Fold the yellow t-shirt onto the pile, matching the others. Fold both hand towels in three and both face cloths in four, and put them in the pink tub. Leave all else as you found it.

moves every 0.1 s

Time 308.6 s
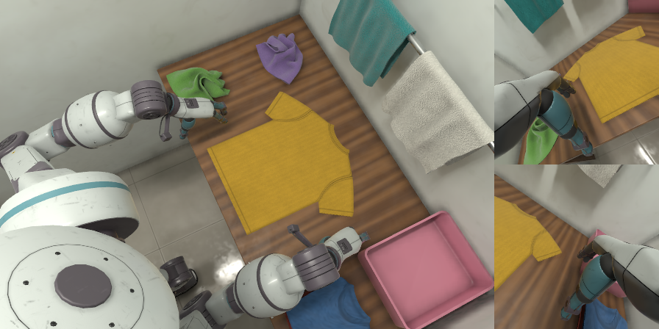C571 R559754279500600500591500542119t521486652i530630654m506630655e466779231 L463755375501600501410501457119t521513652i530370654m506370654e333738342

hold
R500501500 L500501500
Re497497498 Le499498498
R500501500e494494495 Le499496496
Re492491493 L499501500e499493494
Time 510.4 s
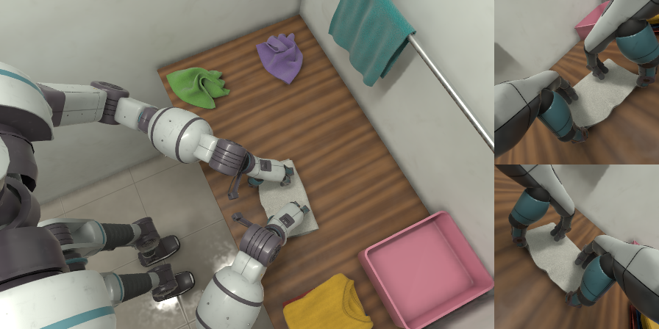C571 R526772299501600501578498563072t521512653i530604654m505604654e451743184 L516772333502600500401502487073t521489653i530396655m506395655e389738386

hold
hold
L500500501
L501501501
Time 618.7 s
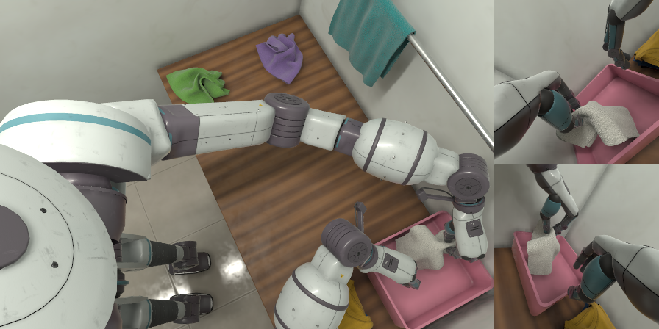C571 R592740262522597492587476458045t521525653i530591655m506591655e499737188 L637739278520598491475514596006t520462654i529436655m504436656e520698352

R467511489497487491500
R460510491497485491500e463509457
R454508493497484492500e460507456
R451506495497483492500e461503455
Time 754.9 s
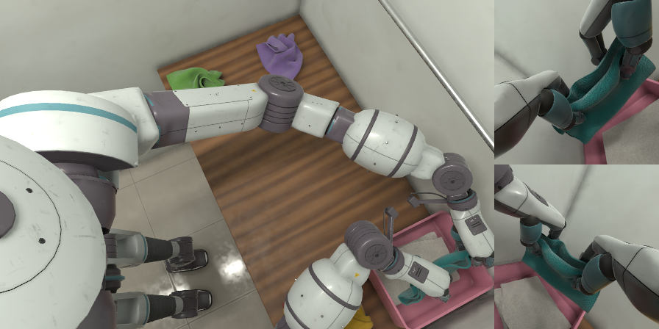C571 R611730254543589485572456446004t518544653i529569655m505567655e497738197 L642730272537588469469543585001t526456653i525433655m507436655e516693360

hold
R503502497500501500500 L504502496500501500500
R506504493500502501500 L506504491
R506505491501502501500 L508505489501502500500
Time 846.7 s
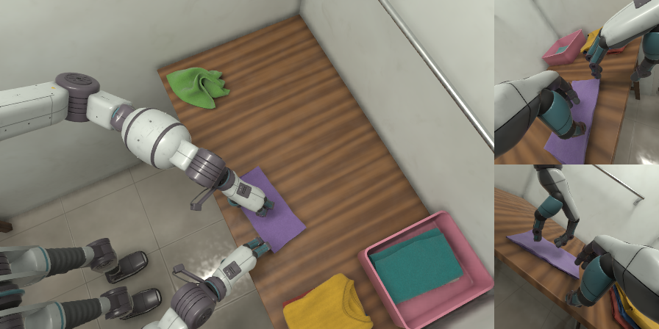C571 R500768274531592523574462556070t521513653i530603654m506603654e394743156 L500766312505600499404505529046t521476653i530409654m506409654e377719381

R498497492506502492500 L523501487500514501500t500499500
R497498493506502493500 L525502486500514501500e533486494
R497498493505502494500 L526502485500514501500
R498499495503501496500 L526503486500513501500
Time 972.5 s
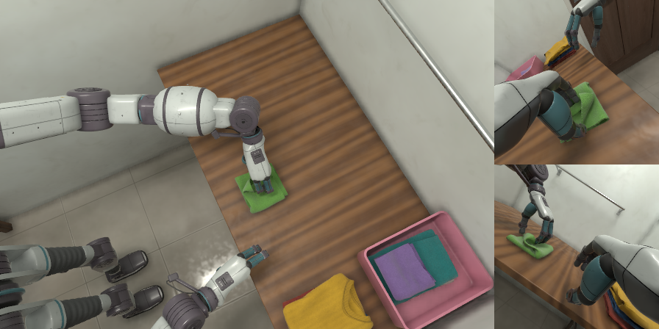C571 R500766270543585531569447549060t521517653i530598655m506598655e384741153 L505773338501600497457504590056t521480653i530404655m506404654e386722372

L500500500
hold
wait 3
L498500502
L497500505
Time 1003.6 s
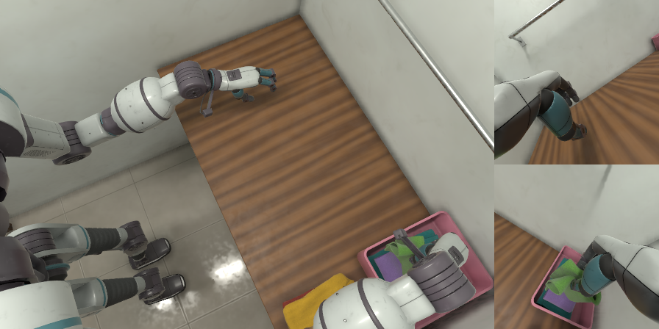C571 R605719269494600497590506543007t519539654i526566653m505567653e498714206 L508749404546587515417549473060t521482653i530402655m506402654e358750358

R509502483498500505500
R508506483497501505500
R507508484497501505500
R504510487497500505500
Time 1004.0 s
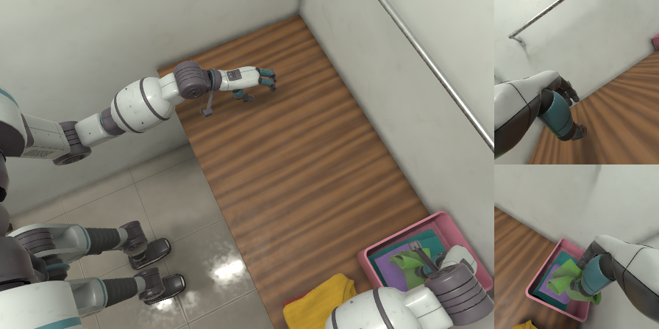C571 R608722261487599494590514542007t519539654i526566653m505566653e501711205 L508749404546587515417549473060t521482653i530402655m506402654e358750358

R501510491497500505500
R496512494498500504500t506536486
R493511496499500503500
R490513495499500502500
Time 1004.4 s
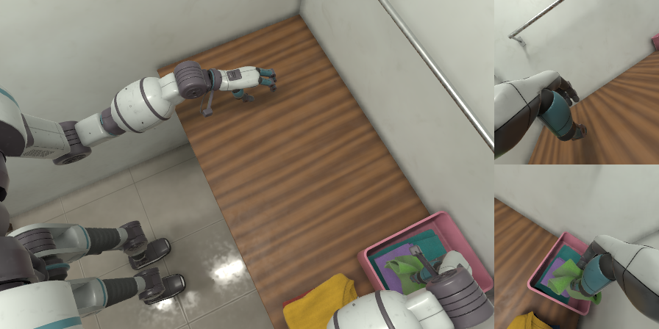C571 R607726259483598492589519542007t519539654i526566653m505566653e501711204 L508749404546587515417549473060t521482653i530402655m506402654e358750358

R490512495499500502500i502481492
R493508497
R498503499
hold
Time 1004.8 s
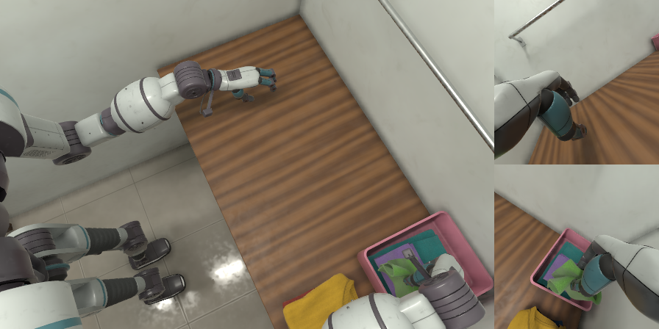C571 R604729258481598491589520542007t519539654i525566653m505566653e499713202 L508749404546587515417549473060t521482653i530402655m506402654e358750358

hold
hold
hold
hold
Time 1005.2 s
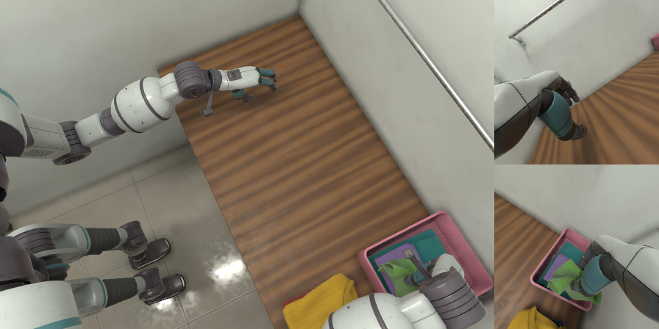C571 R604729258481598491589521542007t519539654i525566653m505566653e499713202 L508749404546587515417549473060t521482653i530402655m506402654e358750358

hold
hold
hold
hold
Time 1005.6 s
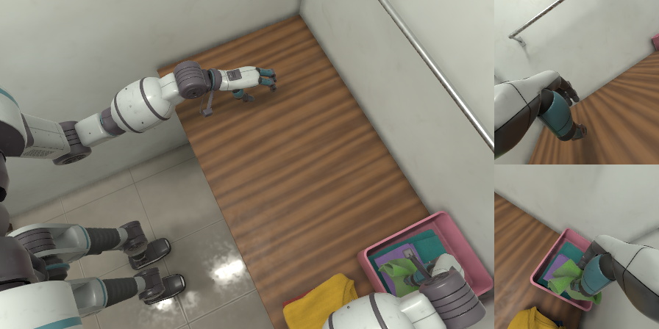C571 R604729258481598491589521542007t519539654i525566653m505566653e499713202 L508749404546587515417549473060t521482653i530402655m506402654e358750358

hold
hold
hold
hold
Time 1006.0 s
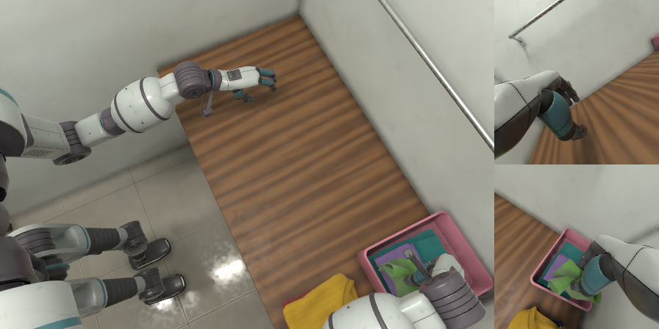C571 R604729258481598491589521542007t519539654i525566653m505566653e499713202 L508749404546587515417549473060t521482653i530402655m506402654e358750358

hold
R503502501
R505504503
R506505504
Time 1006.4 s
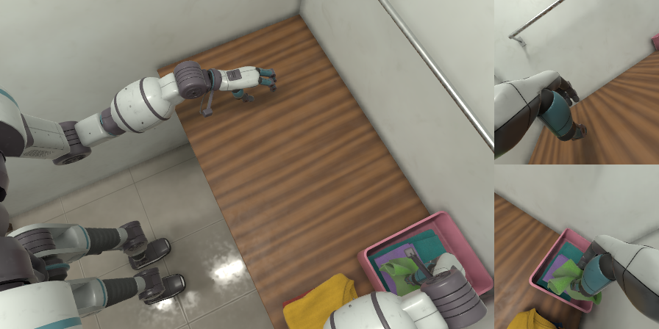C571 R605731259481598491588521542007t519539654i525566653m505566653e499712203 L508749404546587515417549473060t521482653i530402655m506402654e358750358

R505505503
R504505501
R502506500
R500507500
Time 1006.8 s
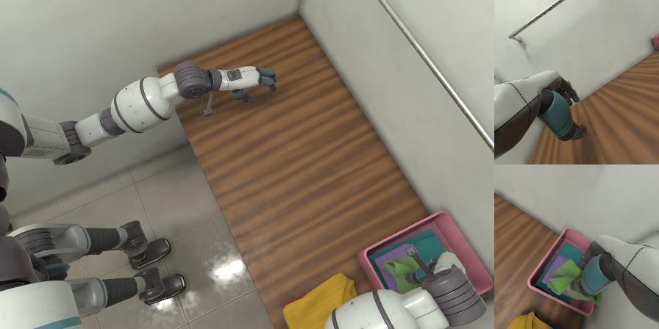C571 R607733259481598491589521542007t519539654i525566653m505566653e500712204 L508749404546587515417549473060t521482653i530402655m506402654e358750358

R499509499499500501500
R498508499499500502500
R496507498499500502500
R495506498499500502500
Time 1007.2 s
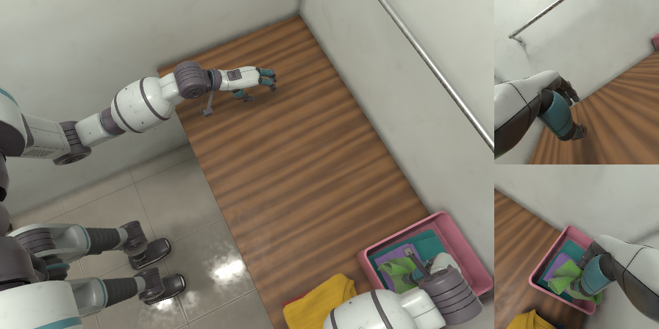C571 R606736259480597490588523542007t519539654i525566653m505566653e499713204 L508749404546587515417549473060t521482653i530402655m506402654e358750358

R495505497499500503500
R494503497499501503500
R494503497498501502500
R493502497498500502500
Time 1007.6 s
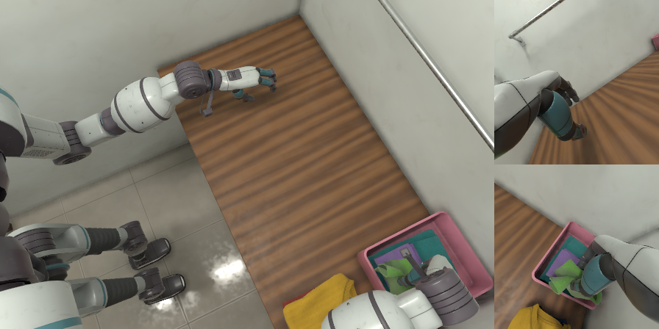C571 R603738257476597489588526541007t519539654i525566653m505566653e498714203 L508749404546587515417549473060t521482653i530402655m506402654e358750358

R493501497
R496500498500500502500
hold
hold
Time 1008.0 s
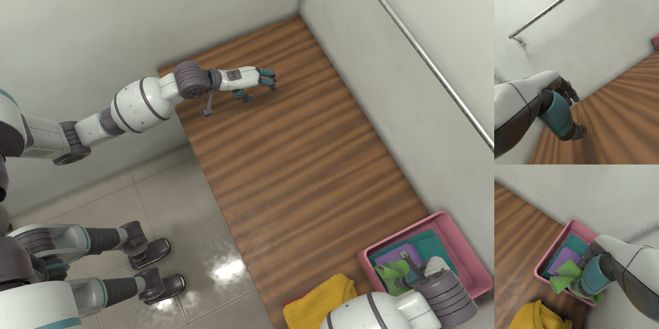C571 R601738256475596489587528541007t519539654i525566653m505566653e498714202 L508749404546587515417549473060t521482653i530402655m506402654e358750358

hold
hold
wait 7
R502503501
R504507502
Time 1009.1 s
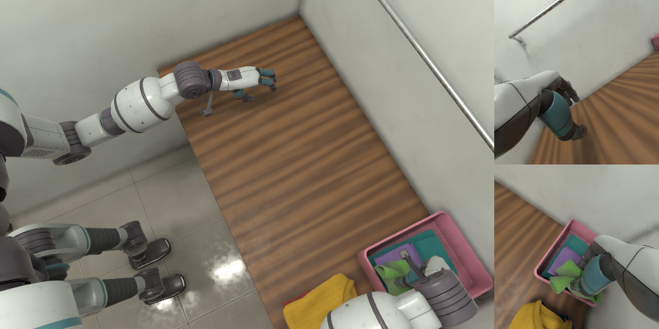C571 R601738257475596488587528541007t519539654i525566653m505566653e498714203 L508749404546587515417549473060t521482653i530402655m506402654e358750358

R506508503
R508506504
R509504504499500500500
R509504504499500501500
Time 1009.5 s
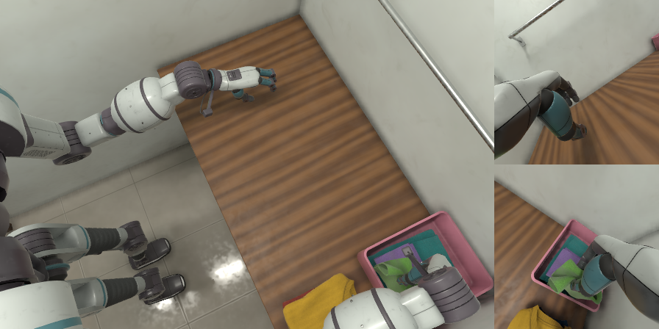C571 R605741258475596488587528541007t519539654i525566653m505566653e499713205 L508749404546587515417549473060t521482653i530402655m506402654e358750358

R509505505
R509504505
R509505504499500501500m501491496
R508506504
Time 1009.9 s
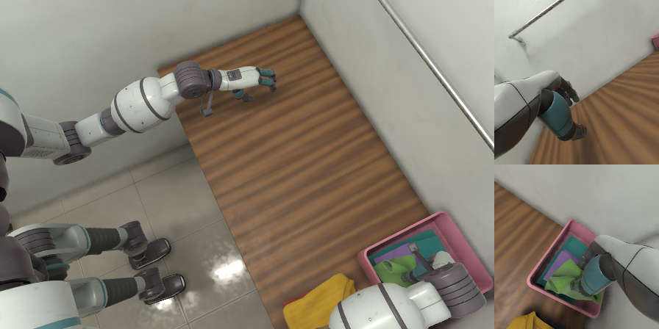C571 R608743260473595487586530541007t519539654i525566653m505566653e502711209 L508749404546587515417549473060t521482653i530402655m506402654e358750358

R508506504
R507507503
R507507503500500501500
R506507503
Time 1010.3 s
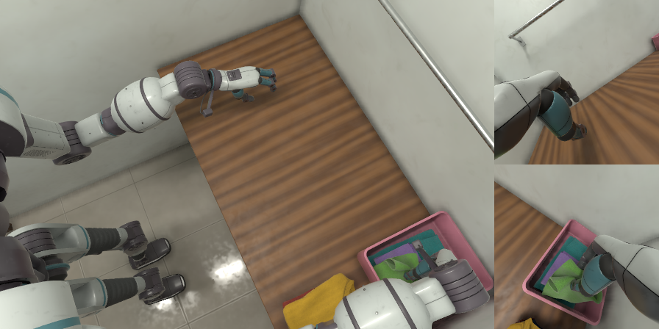C571 R611746261472595487586531541007t519539654i525566653m505566653e504709212 L508749404546587515417549473060t521482653i530402655m506402654e358750358

R504504502
R501502500499500500500
R500500500
hold
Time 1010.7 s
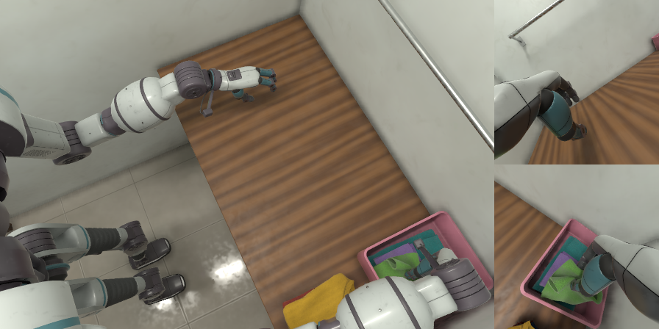C571 R613747262472595486586531540007t519539654i525566653m505566653e505708213 L508749404546587515417549473060t521482653i530402655m506402654e358750358

hold
hold
R500501500
R503503501
R505506503500500501500
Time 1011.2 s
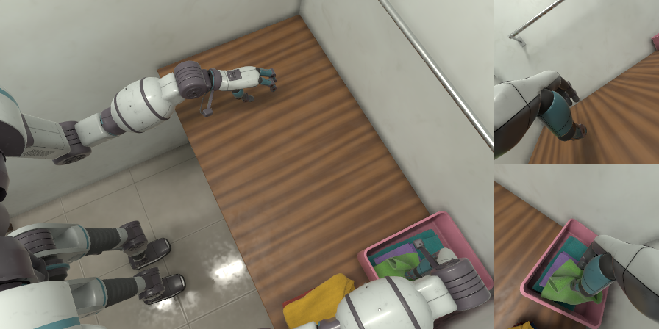C571 R613748262472595487586531541007t519539654i525566653m505566653e505708213 L508749404546587515417549473060t521482653i530402655m506402654e358750358

R506508504499500502500
R507509504
R507508504499501501500
R507508504499501501500
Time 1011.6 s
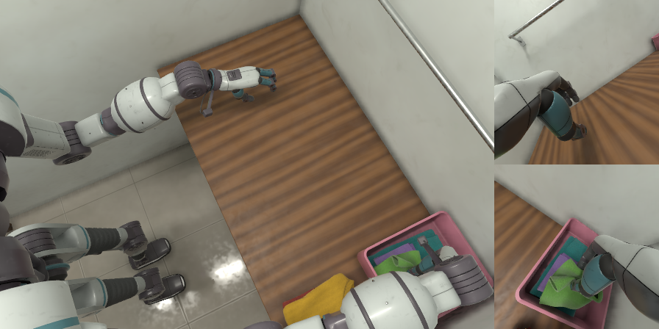C571 R616751264470594486585533540007t519539654i525566653m505566653e507705217 L508749404546587515417549473060t521482653i530402655m506402654e358750358

R507508504499500502500
R508508505499500502500
R508509505499500502500
R508509504499500502500
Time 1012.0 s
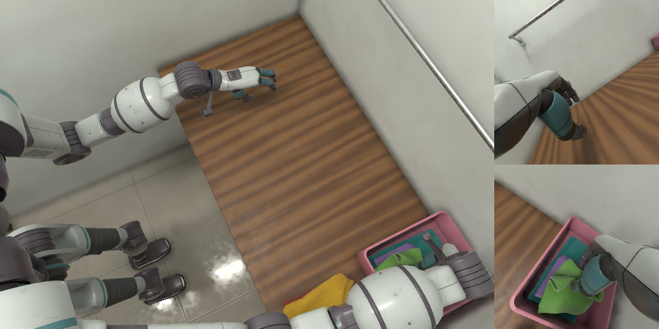C571 R618755265468593485585536540006t519539654i525566653m505566653e510701222 L508749404546587515417549473060t521482653i530402655m506402654e358750358

R508508504499500502500
R507508505498500502500
R508507505498500502500
R508506504499500502500
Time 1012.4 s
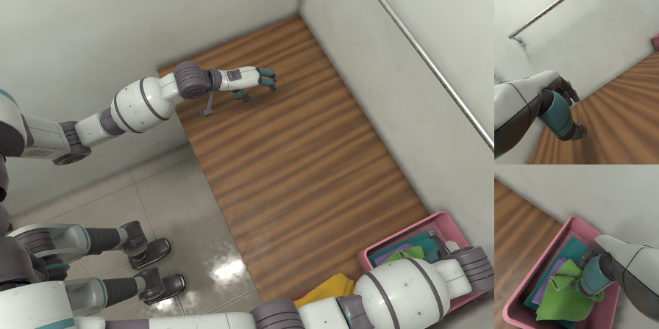C571 R621758267465592483583539539006t519539654i525566653m505566653e514695229 L508749404546587515417549473060t521482653i530402655m506402654e358750358

R509506505499500502500
R508506505499500502500
hold
R501500501499500500500
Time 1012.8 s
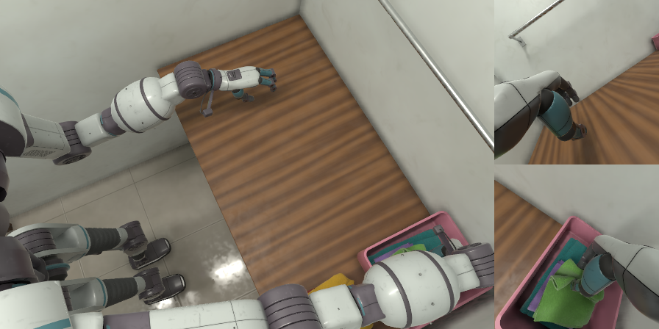C571 R625760269461591482582542539006t519539654i525566653m505566653e518687236 L508749404546587515417549473060t521482653i530402655m506402654e358750358

hold
hold
hold
hold
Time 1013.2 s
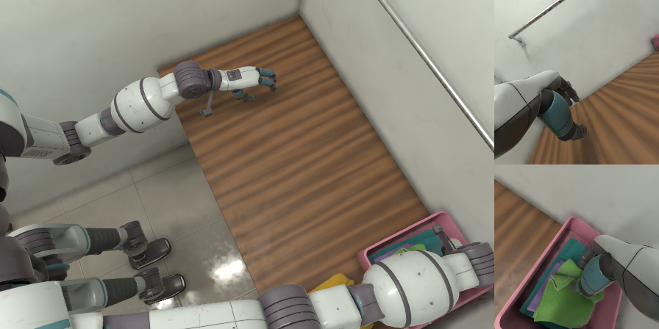C571 R625761269462591482582542538006t519539654i525566653m505566653e518687235 L508749404546587515417549473060t521482653i530402655m506402654e358750358

R500500500500500499500
R500500501501500498500t505527491i503488496m501498499
R499501501501500498500t503506497i503506500m500511501
R499500501501500499500t502490499i503519501m500519501
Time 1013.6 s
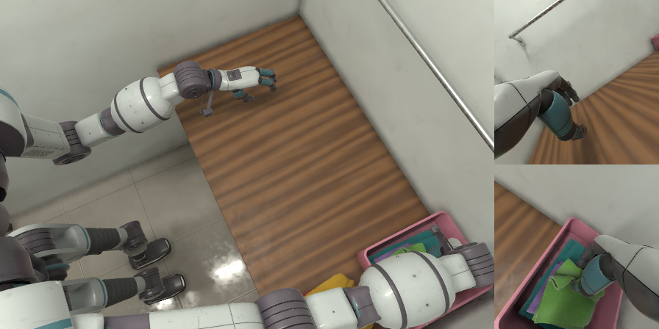C571 R625761269464592483583540539009t520539654i527568654m506570653e516690234 L508749404546587515417549473060t521482653i530402655m506402654e358750358

R499500501501500499500t502487499i503522500
R500499501501500498500t502485500i503520500m500516500
R499501501501500498500t501493500i501509500m500508500
R499501501501500498500t500499500i500501500m500504500
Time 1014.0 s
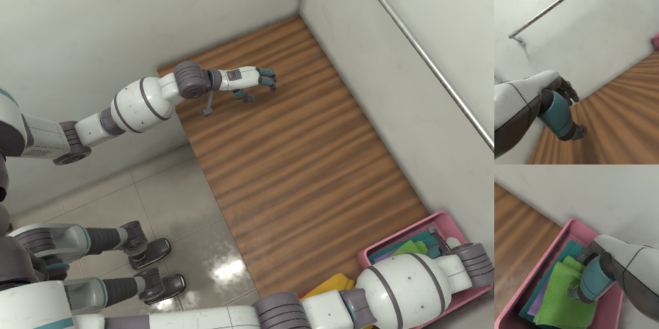C571 R624761270467593484584537540045t522525653i530592654m505590654e515693232 L508749404546587515417549473060t521482653i530402655m506402654e358750358

R500500503502500497500
R500500505502500496500
R501501506502500496500m500499501
R502500506502500496500
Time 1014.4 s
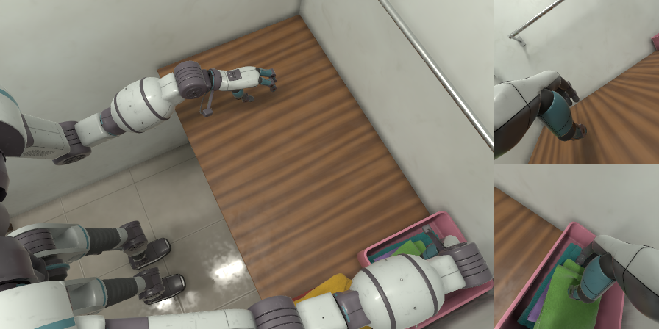C571 R625761272472595487586531541043t522527653i530590654m505590654e513697230 L508749404546587515417549473060t521482653i530402655m506402654e358750358

R503500506502500496500
R504501506502500496500
R505500506503500495500
R506499506503500495500
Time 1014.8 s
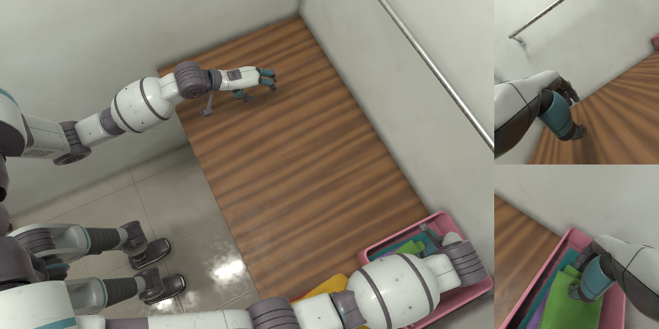C571 R627761275479597490588524542043t522527653i530590654m506589655e511700229 L508749404546587515417549473060t521482653i530402655m506402654e358750358

R507500505502500496500
R508499506502500496500
R508499505502500496500
R507500504502500495500
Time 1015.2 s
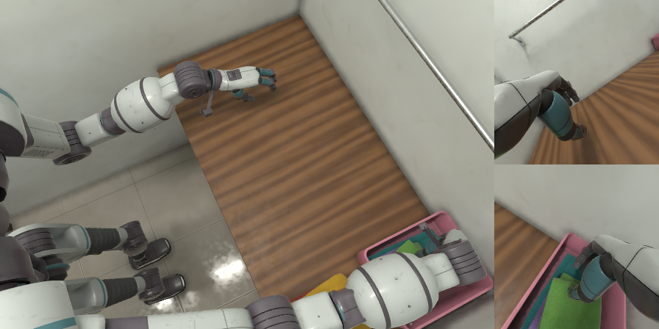C571 R631761277484598493589518542042t522527653i530590654m506589655e511700230 L508749404546587515417549473060t521482653i530402655m506402654e358750358

R507499503502500495500
R507500503502501495500
R507500503502501496500
R506500503502500496500
